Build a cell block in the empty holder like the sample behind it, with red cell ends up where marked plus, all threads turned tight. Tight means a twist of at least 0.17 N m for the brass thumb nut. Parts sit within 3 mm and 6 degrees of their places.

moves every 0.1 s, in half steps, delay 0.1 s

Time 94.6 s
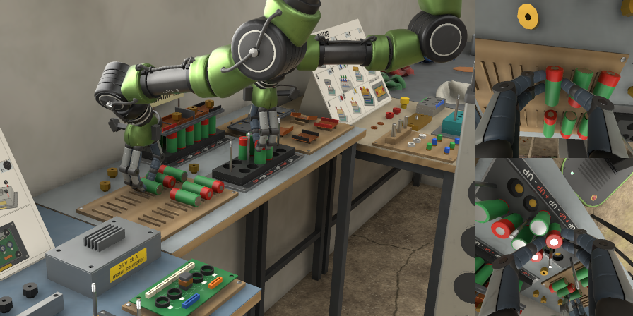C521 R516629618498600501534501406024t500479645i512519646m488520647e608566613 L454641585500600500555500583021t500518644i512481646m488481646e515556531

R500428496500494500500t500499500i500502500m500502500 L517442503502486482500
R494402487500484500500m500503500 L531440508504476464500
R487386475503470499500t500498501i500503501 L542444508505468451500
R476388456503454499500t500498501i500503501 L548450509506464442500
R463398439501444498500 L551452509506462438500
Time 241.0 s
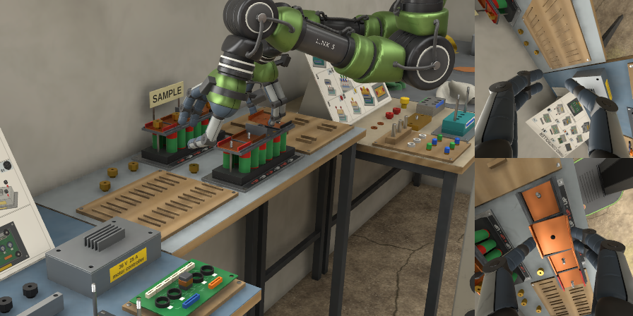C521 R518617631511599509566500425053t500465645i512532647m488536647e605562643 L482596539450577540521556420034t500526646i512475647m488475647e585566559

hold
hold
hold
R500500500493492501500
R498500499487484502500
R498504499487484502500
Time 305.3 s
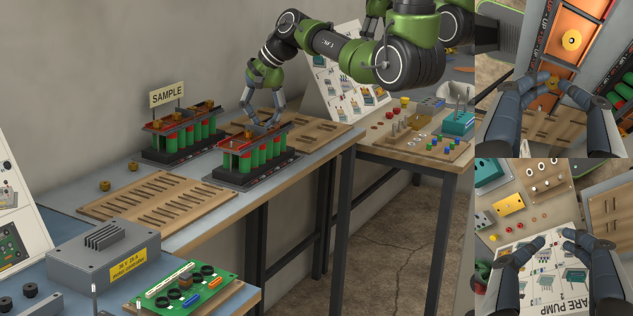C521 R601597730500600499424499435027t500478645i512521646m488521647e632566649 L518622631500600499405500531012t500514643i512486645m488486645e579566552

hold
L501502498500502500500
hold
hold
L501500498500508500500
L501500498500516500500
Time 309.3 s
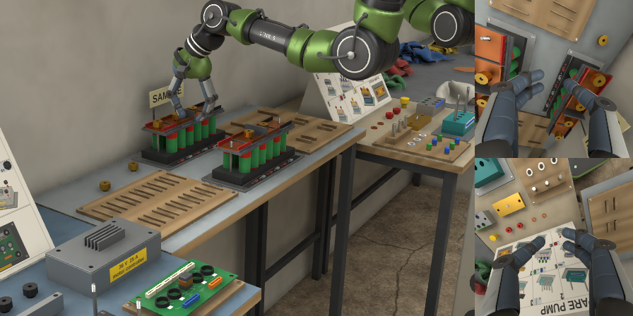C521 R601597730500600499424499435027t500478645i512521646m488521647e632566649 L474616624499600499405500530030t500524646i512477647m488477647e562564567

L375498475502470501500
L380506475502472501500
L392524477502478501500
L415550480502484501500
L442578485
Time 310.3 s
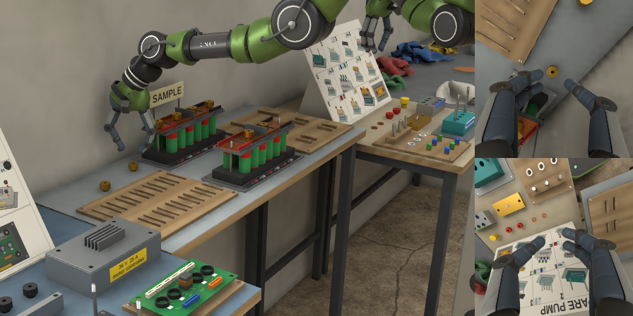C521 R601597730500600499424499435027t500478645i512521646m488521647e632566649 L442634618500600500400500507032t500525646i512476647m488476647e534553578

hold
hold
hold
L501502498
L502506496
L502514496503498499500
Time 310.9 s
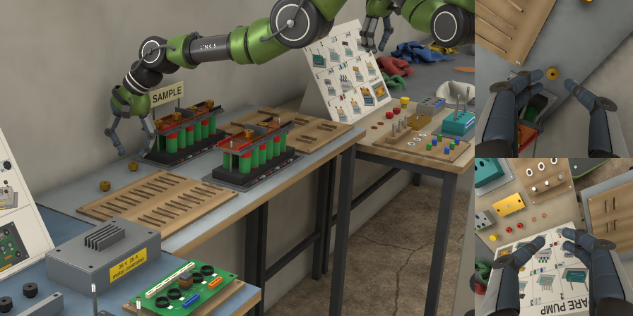C521 R601597730500600499424499435027t500478645i512521646m488521647e632566649 L442636618499600500400499508032t500525646i512476647m488476647e533552579

L503522495
L502528496
L502530496
L501524498
L502518496t500495500i500505500m500504500
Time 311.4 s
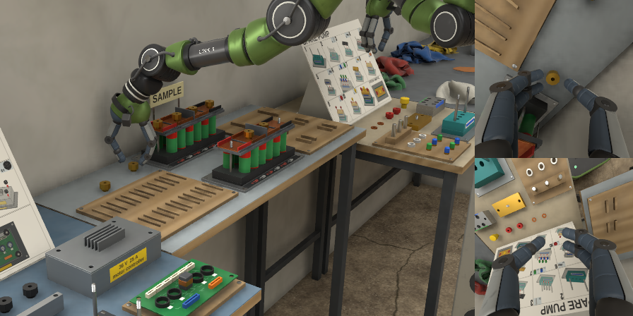C521 R601597730500600499424499435027t500478645i512521646m488521647e632566649 L442641617500600501400500507032t500525646i512476647m488476647e531551579

Li500506500m500505500
L501502498500500500500t500494500m500505500
Lt500494500i500506500m500505500
Lt500494500i500506500m500505500
L503498499t500494500i500506500m500505500
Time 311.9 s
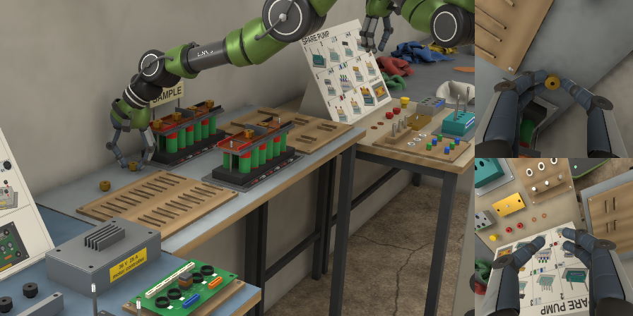C521 R601597730500600499424499435027t500478645i512521646m488521647e632566649 L442644617500600501400500507020t500519646i512482647m488482647e529550580

Lt500499500i500506500m500501500
Lt500496498i500503498m500502499
Lt500493497i500505497m500505498
Lt500491496i500505497m500506498
L501496498t500493497i500505498m500505498
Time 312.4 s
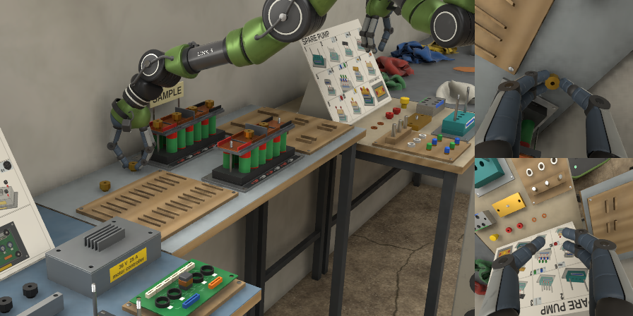C521 R601597730500600499424499435027t500478645i512521646m488521647e632566649 L443644617500600500400500507015t500516646i512485647m488484647e529550580

L501488498t500494498
L501472498
L501442498
L503410499
L512388499i500506498
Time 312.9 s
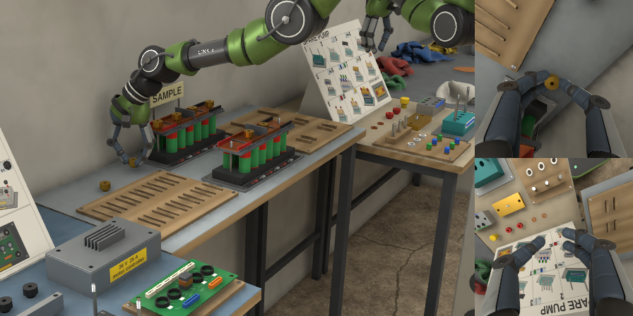C521 R601597730500600499424499435027t500478645i512521646m488521647e632566649 L442640617500600500400500507014t500515645i512485647m488484646e531551579

L522378505500498500500t500493498m500505498
L549392514499494497500t500492497i500507498m500506498
L576414527499486497500
L606444535497478496500
L623466540497472496500
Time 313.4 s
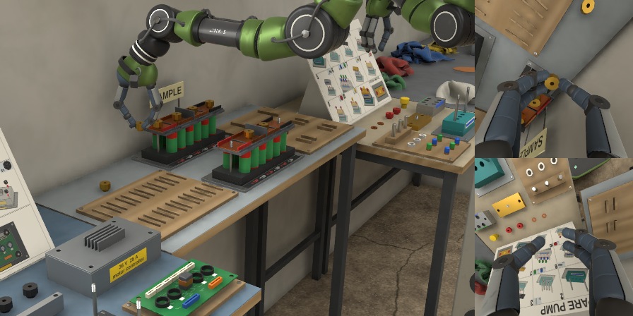C521 R601597730500600499424499435027t500478645i512521646m488521647e632566649 L447619619500600500400500505014t500515645i512485647m488484646e541557576

L635478544497468496500
L639484546497468496500
L639484546499466497500
L638486543499466497500
L638486543499466497500
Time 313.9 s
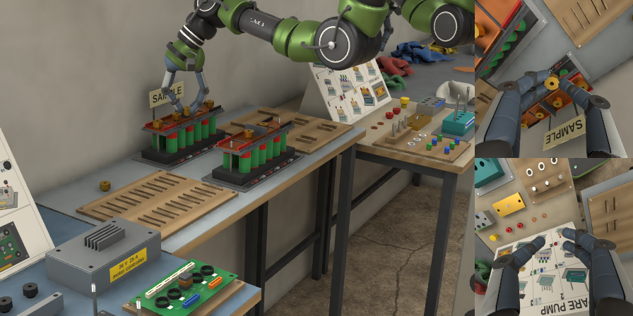C521 R601597730500600499424499435027t500478645i512521646m488521647e632566649 L476612629502600499402502482014t500515645i512485647m488484646e556562574

L639486544498468499500
L639486544500468500500
L640486547501466503500
L639486544501466503500
L634488541501468503500
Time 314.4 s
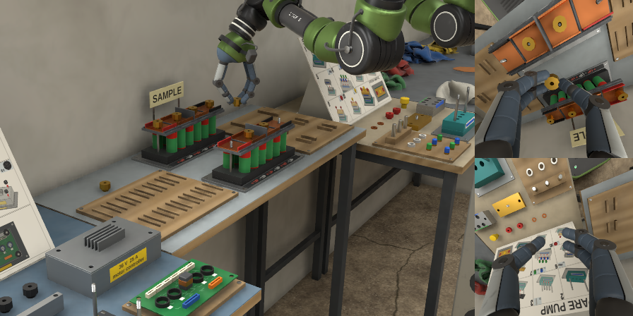C521 R601597730500600499424499435027t500478645i512521646m488521647e632566649 L505609638502600500409501459014t500515645i512485647m488484646e566564573

L613490535502474501500
L588496526502480501500
L555502516
L528506506501494498500
L511508501
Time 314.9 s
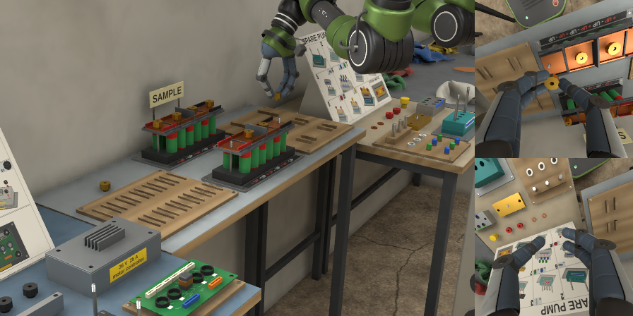C521 R601597730500600499424499435027t500478645i512521646m488521647e632566649 L527607645499600501418500443014t500515645i512485647m488484646e570564574

hold
hold
L501500498
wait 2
L501500498i500508497m500507498
L500502496502498496500
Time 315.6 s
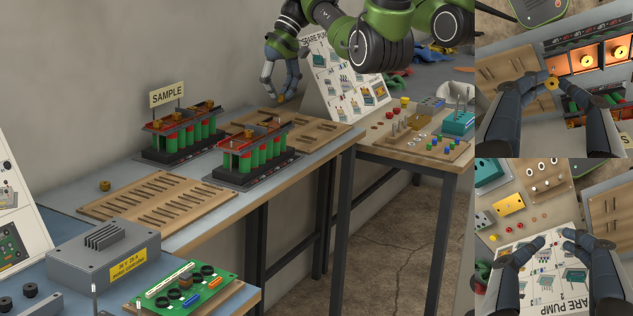C521 R601597730500600499424499435027t500478645i512521646m488521647e632566649 L528609646500600501418501443014t500515645i512485647m488484646e570564574

L500506496
L500508496502498496500
L501510498
L501512498
L501512498
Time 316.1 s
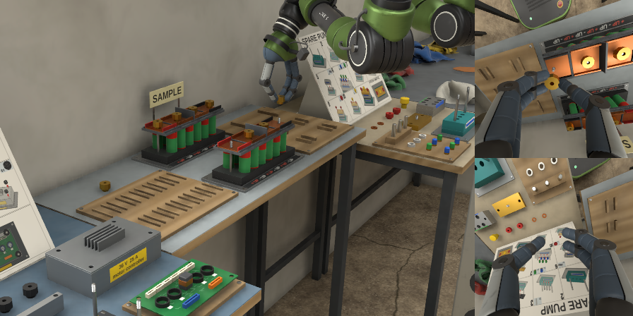C521 R601597730500600499424499435027t500478645i512521646m488521647e632566649 L528610645502600502419503442014t500515645i512485647m488484646e570564574

L502512496
L502512496
L502512496
L501512498
L501512498
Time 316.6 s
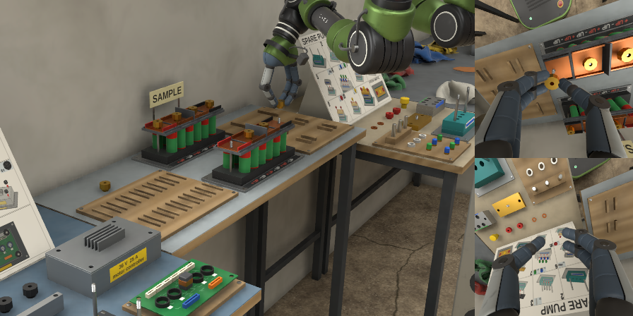C521 R601597730500600499424499435027t500478645i512521646m488521647e632566649 L528613645502600502419503442014t500515645i512485647m488484646e570564574

L501512498
L501512498
L499512497
L500512496
L500512496
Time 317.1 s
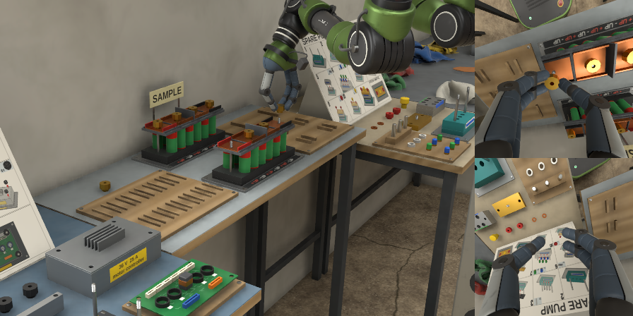C521 R601597730500600499424499435027t500478645i512521646m488521647e632566649 L528616646502600502419503442014t500515645i512485647m488484646e570564574

L502512496
L501512498
L501512498
L501512498
L501512498
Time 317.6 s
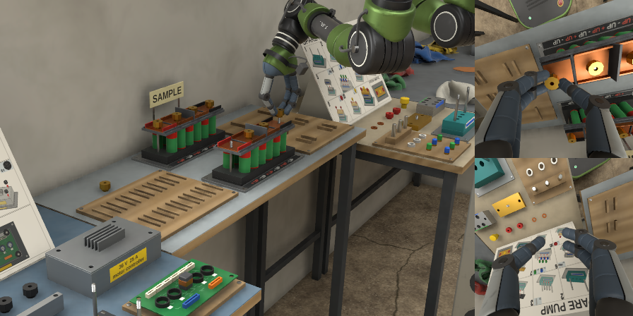C521 R601597730500600499424499435027t500478645i512521646m488521647e632566649 L528618645502600502419503442014t500515645i512485647m488484646e570564574

L501512498
L502512496
L502510496
hold
L501502498
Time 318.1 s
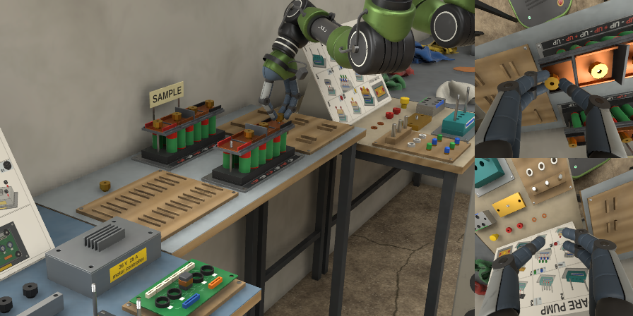C521 R601597730500600499424499435027t500478645i512521646m488521647e632566649 L528621645502600502419503442014t500515645i512485647m488484646e570564573

hold
hold
L501500498500544500500
L500500500500588500500
L500500500500624500500
L500500500500634500500
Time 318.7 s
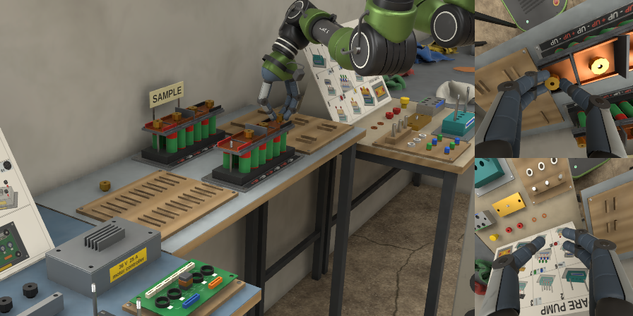C521 R601597730500600499424499435027t500478645i512521646m488521647e632566649 L528622646503600501409503459013t500515645i512485646m488485646e571565571

L500500500502638501500
L500500500501632503500t500494498i500505498m500504498
L503498499503596506500t500498499i500502499m500502499
L505496498505552507500t500501500i500499500m500499500
L507494495t500502500i500498500m500498500
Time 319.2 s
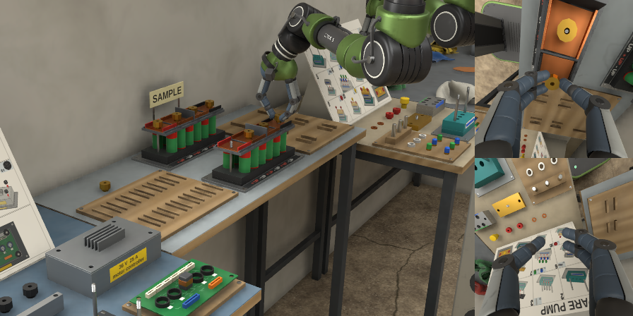C521 R601597730500600499424499435027t500478645i512521646m488521647e632566649 L528622646502600498412503548014t500516645i512485646m488484646e575566559

L507494495503506504500t500500499i500499500m500499500
L507494495t500501500i500498500m500498500
L510496494t500503500i500496500m500496500
L510496494t500512499i500487500m500487500
L510498494t500505499i500495500m500496500
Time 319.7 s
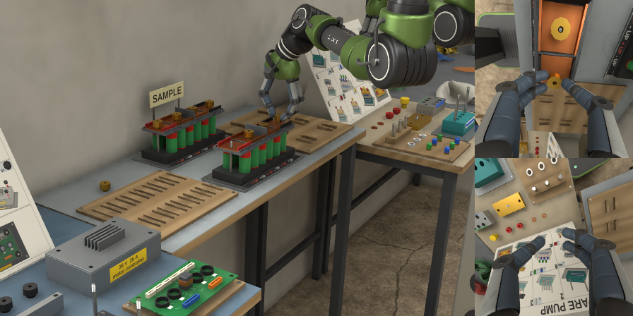C521 R601597730500600499424499435027t500478645i512521646m488521647e632566649 L529621646500600500417500555022t500521646i512483647m488482646e577566556

L508498493504500502500t500511499i500490500m500490500
L508500493505500507500t500504500i500495500m500496500
L513504498510500515500t500509500i500489500m500490500
L520510501515500524500t500502500i500495500m500495500
L529516504523500534500t500507500i500491500m500491500
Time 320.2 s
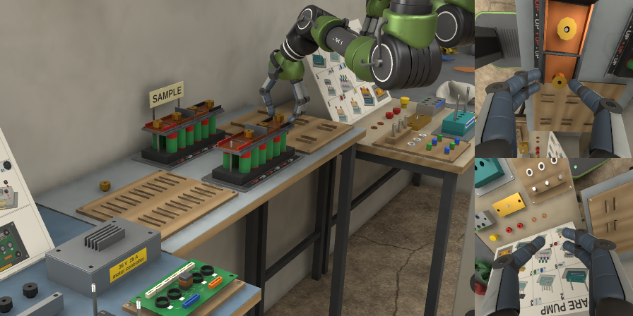C521 R601597730500600499424499435027t500478645i512521646m488521647e632566649 L531621645496600502417496555045t500532645i512470647m488471646e578566553

L537520503528500542500t500503500i500496500m500495500
L546524499533500549500t500507500i500493500m500492500
L551528493536500553500t500504500i500496500m500496500
L551528481535502550500t500507500i500493500m500493500
L544526469532502546500
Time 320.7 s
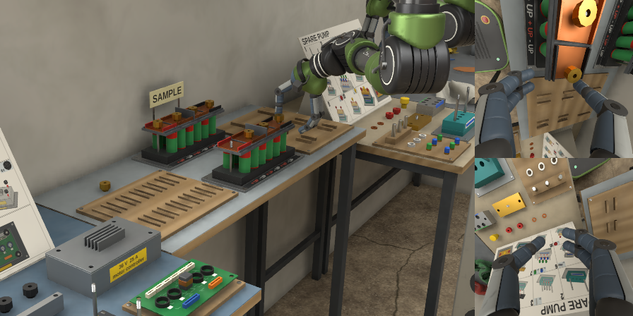C521 R601597730500600499424499435027t500478645i512521646m488521647e632566649 L537625646467592520423461550062t500540645i512461647m488461646e578565541

L522518458527502535500
L501510451517502523500
L478504457
L459500467504500505500
L451498490
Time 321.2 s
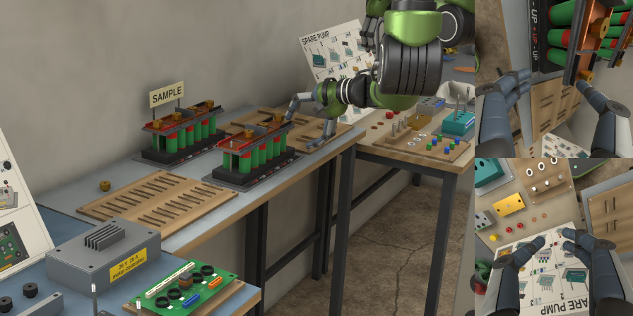C521 R601597730500600499424499435027t500478645i512521646m488521647e632566649 L541629639447578535436437543071t500544645i512457647m488456646e574563532

L451498511t500504501
L465500536t500506501
L483498550t500507501
L511498551
L535496546t500504500
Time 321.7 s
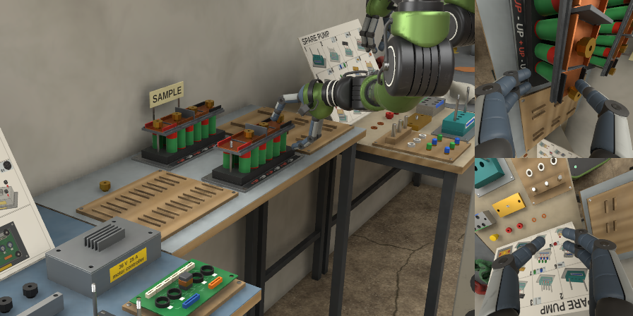C521 R601597730500600499424500435027t500478645i512521646m488521647e632566649 L532629639446576535436435542071t500544646i512457647m488456646e578563533

L550498517t500499500
L550500490t500496500
L534498466t500495500
L514500453t500493500
L487500452t500494500
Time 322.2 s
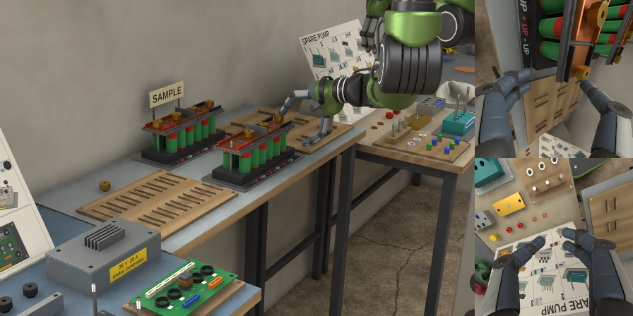C521 R601597731500600499424499435027t500478645i512521646m488521647e632566649 L540629643446576536437435542076t500550646i512457647m488456646e575564536

L462502455t500494500
L445506471498494499500t500496500
L445504505t500500501
L463502532t500505501
L483500550t500506501
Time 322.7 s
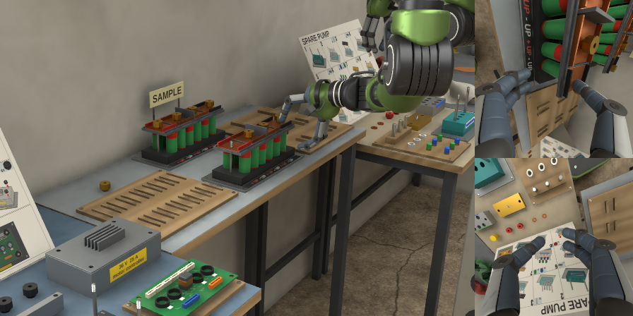C521 R601597730500600499424499435027t500478645i512521646m488521647e632566649 L535629636446576536437435543065t500538645i512457647m488456646e577563530

L511498551t500507500
L536496546t500506500
L551496523
L552498491
L536498467t500495500
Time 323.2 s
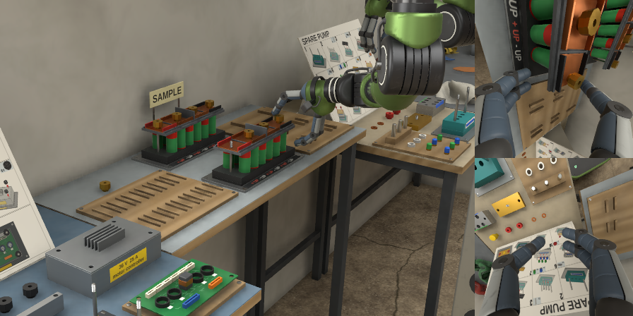C521 R601597731500600499424499435027t500478645i512521646m488521647e632566649 L536629644446577535436436542077t500550646i512457647m488456646e576564538

L514500451t500494500
L487500452t500494500
L463502454t500494500
L445506471t500497500
L446502508
